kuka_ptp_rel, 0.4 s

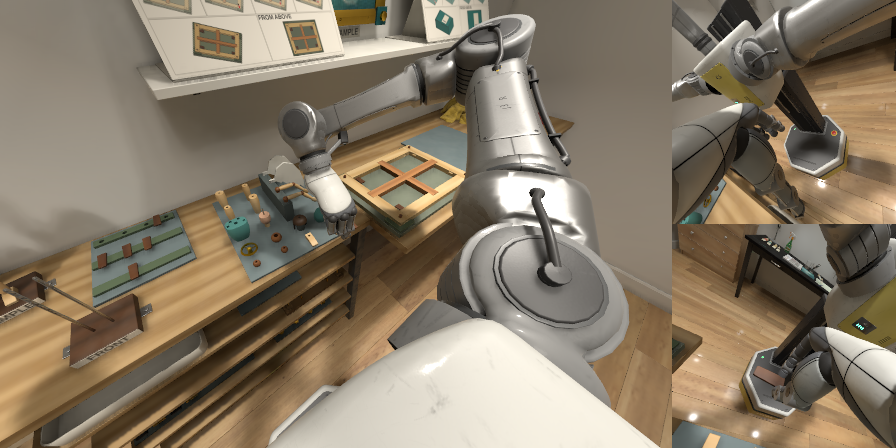R joints 95 77 -103 114 -50 89 55, 383 -274 119, 0 -5 -100, -99 16 -1, 6, tips 16 34 134, 18 64 136, 7 49 68, -11 46 61. L joints 15 92 19 131 153 -105 -72, 306 362 218, 0 0 -100, 71 71 0, 104, tips 9 10 133, 25 -112 135, 6 -113 135, -11 -113 131. Torso joints 580. Base. Head -38 46. Camera 117 -49 500, 54 -43 -72, -62 -78 0

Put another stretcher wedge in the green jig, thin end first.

R: PTP_REL {A1 -1.66, A2 13.73, A3 -0.67, A4 -5.71, A5 -16.17, A6 13.98, A7 -32.92}
R: GRIP(0.0)
L: PTP_REL {A1 -0.01, A2 -0.07, A3 -0.10, A4 0.02, A5 -0.12, A6 0.01, A7 -0.03}
